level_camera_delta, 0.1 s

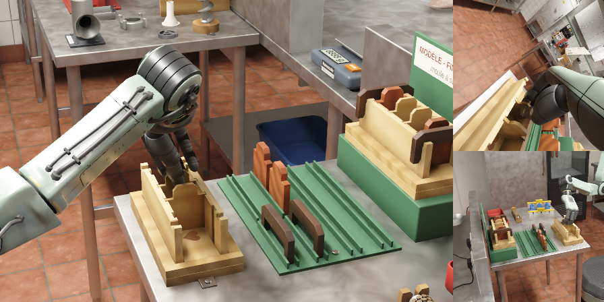R -88 592 1085, 25 96 14, -41 -3 91, 1, tips 20 45 149, 28 65 150, 6 63 150, -16 58 145. Base. Camera 694, 0 45 89, 100 0 0

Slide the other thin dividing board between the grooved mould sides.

R500501500500500500501t500499500i500501500m500501500r500501500 B500500500
